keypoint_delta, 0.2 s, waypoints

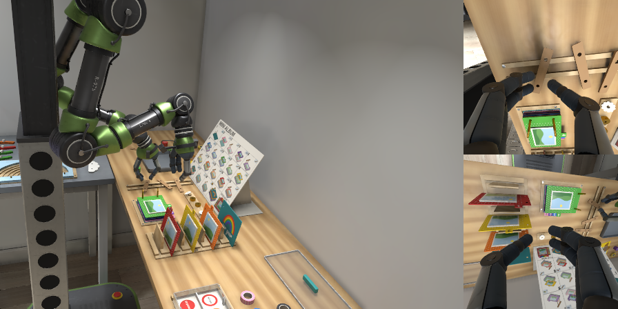R -104 593 1193, -9 97 23, -53 -24 81, 25, tips 0 -22 146, 12 20 147, -12 20 147. L -269 773 1486, -1 100 0, 98 1 22, 20, tips 0 19 145, 12 -18 147, -12 -18 147. Base. Camera 1629, 5 39 92, 99 -12 0

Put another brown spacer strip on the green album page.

R502501500500500496496498504t500500500i500500500m500500500 L499508500507500502498501501t500501501i500500500m500500500 B500500500
